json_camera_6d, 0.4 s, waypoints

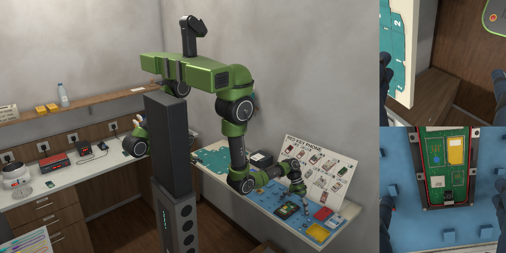R 574 430 1423, 1 88 47, -61 -37 70, 126, tips 0 -76 145, 12 74 146, -12 74 147. L 22 272 1638, 39 67 64, -63 69 -34, 126, tips 0 75 145, 12 -74 147, -12 -74 147. Base. Camera 1931, -6 -91 -41
{"right": {"position": [0.574, 0.430, 1.423], "rotation": [-0.794, 0.293, -0.532, -0.608, -0.371, 0.702], "gripper": 0.126, "thumb": [0.000, -0.076, 0.145], "index": [0.012, 0.074, 0.146], "middle": [-0.012, 0.074, 0.147]}, "left": {"position": [0.022, 0.272, 1.638], "rotation": [0.671, 0.269, -0.691, -0.633, 0.693, -0.344], "gripper": 0.126, "thumb": [0.000, 0.075, 0.145], "index": [0.012, -0.074, 0.147], "middle": [-0.012, -0.074, 0.147]}, "base": [0.000, 0.000, 0.000]}

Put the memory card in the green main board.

{"right": {"position": [0.603, 0.417, 1.447], "rotation": [-0.793, 0.295, -0.533, -0.609, -0.372, 0.700], "gripper": 0.126, "thumb": [0.000, -0.074, 0.146], "index": [0.012, 0.074, 0.146], "middle": [-0.012, 0.074, 0.147]}, "left": {"position": [0.022, 0.272, 1.638], "rotation": [0.671, 0.270, -0.691, -0.633, 0.693, -0.344], "gripper": 0.126, "thumb": [0.000, 0.075, 0.145], "index": [0.012, -0.074, 0.147], "middle": [-0.012, -0.074, 0.147]}, "base": [0.000, 0.000, 0.000]}
